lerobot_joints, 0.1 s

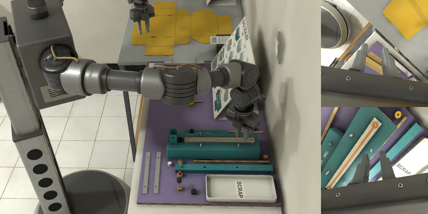R joints 95 40 -111 58 -73 14 81, 630 -451 938, 6 4 -100, 48 -88 -1, 21. L joints -59 143 40 107 -55 14 70, 510 339 985, 0 0 -100, 99 11 0, 28. Torso joints 765. Base. Camera 60 -1338 1973, 22 73 -65, 94 -33 -6
{"right_j1.pos": 94.9, "right_j2.pos": 39.7, "right_j3.pos": -111.0, "right_j4.pos": 57.8, "right_j5.pos": -72.7, "right_j6.pos": 13.8, "right_j7.pos": 81.0, "right_grip.pos": 19, "left_j1.pos": -59.4, "left_j2.pos": 142.6, "left_j3.pos": 40.5, "left_j4.pos": 107.3, "left_j5.pos": -55.1, "left_j6.pos": 14.4, "left_j7.pos": 70.4, "left_grip.pos": 26, "t1.pos": 765.1, "forward.pos": 0.0, "left.pos": 0.0, "turn_left.pos": 0.0}

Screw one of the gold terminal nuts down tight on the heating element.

{"right_j1.pos": 92.4, "right_j2.pos": 34.2, "right_j3.pos": -108.9, "right_j4.pos": 41.6, "right_j5.pos": -74.3, "right_j6.pos": 14.1, "right_j7.pos": 95.4, "right_grip.pos": 19, "left_j1.pos": -59.4, "left_j2.pos": 142.6, "left_j3.pos": 40.5, "left_j4.pos": 107.3, "left_j5.pos": -55.1, "left_j6.pos": 14.4, "left_j7.pos": 70.4, "left_grip.pos": 26, "t1.pos": 765.0, "forward.pos": 0.0, "left.pos": 0.0, "turn_left.pos": 0.0}
